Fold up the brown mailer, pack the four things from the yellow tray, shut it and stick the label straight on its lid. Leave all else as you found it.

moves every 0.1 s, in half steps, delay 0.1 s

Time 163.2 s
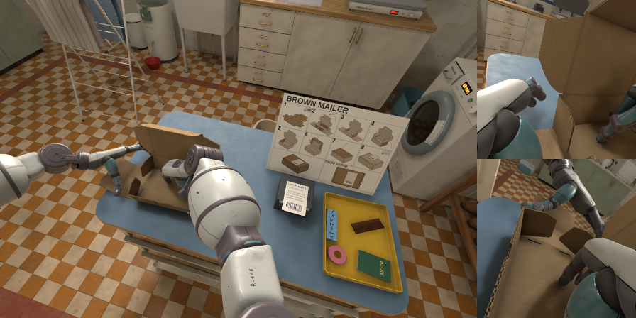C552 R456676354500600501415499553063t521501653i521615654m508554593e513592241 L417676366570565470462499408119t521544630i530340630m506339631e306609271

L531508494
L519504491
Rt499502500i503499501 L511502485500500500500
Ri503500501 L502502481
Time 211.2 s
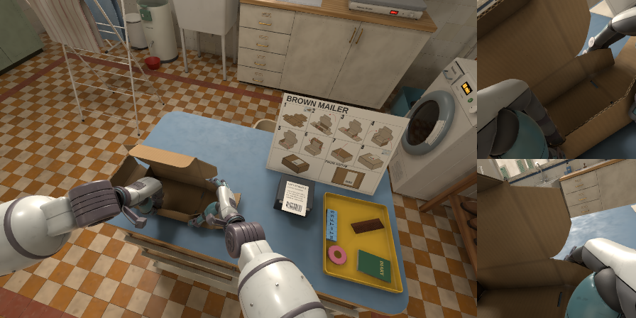C552 R478673339428564524532500595119t521479647i530637647m506635650e544599200 L442668328499600497472497404000t520451653i527433654m505433654e328630260

Rt500498500i500503500m500500501
R498500504497502501500t500497499
R494496504493502501500m500501500
R491494505490502502500t501498499
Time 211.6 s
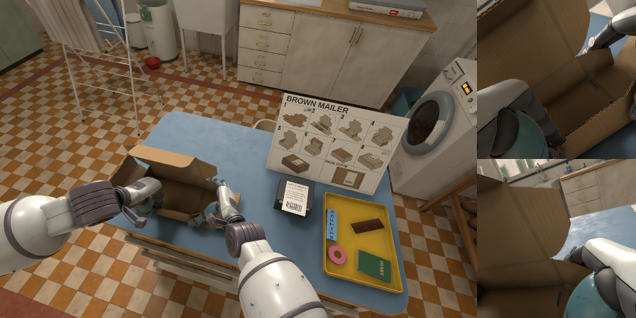C552 R478673339427564524532501595119t521477646i530641647m506635651e544598200 L442668328499600497472497404000t520451653i527433654m505433654e328630260

R491492505490500502500
R494496504493500501500i500500499
R497498501
Rt501500500
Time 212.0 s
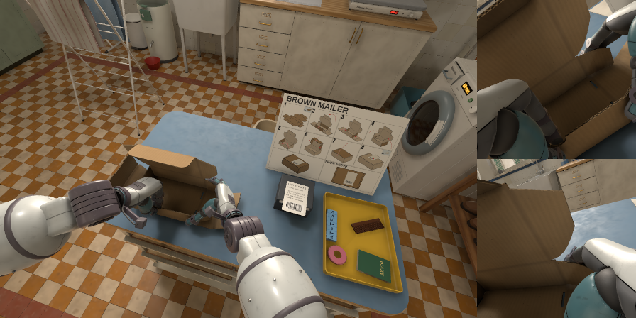C552 R476672339427565521532507594119t521475645i530641647m506637651e544598202 L442668328499600497472497404000t520451653i527433654m505433654e328630260

Rt501499499m500499500
hold
hold
R497502501
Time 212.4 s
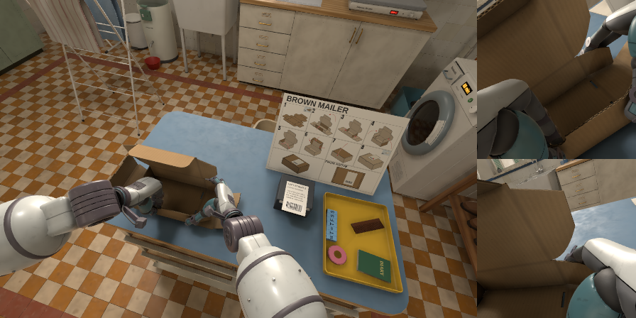C552 R476672339427565520532507594119t522474645i530641646m505638651e544598202 L442668328499600497472497404000t520451653i527433654m505433654e328630260

Lt503477491m501506497
hold
hold
R499502502m500499500
R500502504m500499500
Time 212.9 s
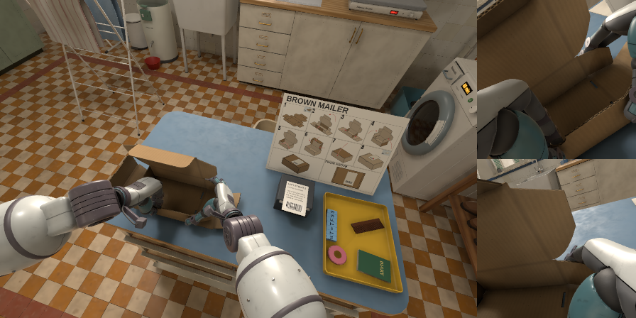C552 R476672339427565520533507594119t522474644i530641646m505638651e544598202 L442668328499600497472497404000t520451653i527433654m506433654e328630260

Rt500499500i500501500m500501500
Rt498499499i500501499m500501499
R499500502t502498499i500502499m500502499
Rt501499499i500502499m500502499
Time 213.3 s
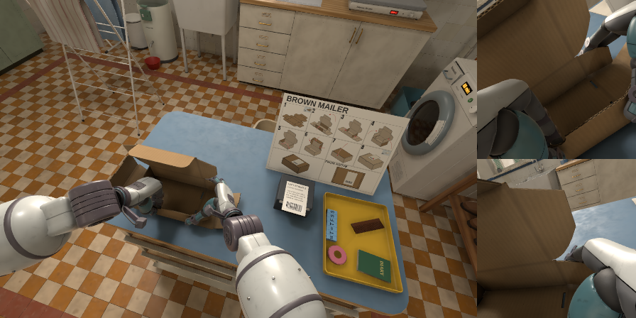C552 R476672340427565520532507594119t521472644i530642645m505638650e543598202 L442668328499600497472497404000t520451653i527433654m506433654e328630260

Rt498498499i500503498m500503499
Rt497498499i500502498m500502499
Rt498498498i500501498m500501499
Ri500500499
